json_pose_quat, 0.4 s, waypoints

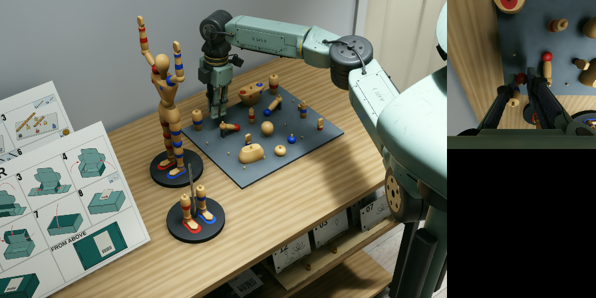R 891 21 68, -1 11 -99, -100 -2 1, 21. Base. Camera -206 700 1058, 63 -40 -66, -57 -82 -5
{"arm": {"position": [0.891, 0.021, 0.068], "rotation": [0.034, -0.712, 0.700, 0.042], "gripper": 0.021}, "base": [0.000, 0.000, 0.000]}

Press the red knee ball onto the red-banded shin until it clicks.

{"arm": {"position": [0.810, 0.066, 0.183], "rotation": [0.031, -0.738, 0.669, 0.086], "gripper": 0.000}}
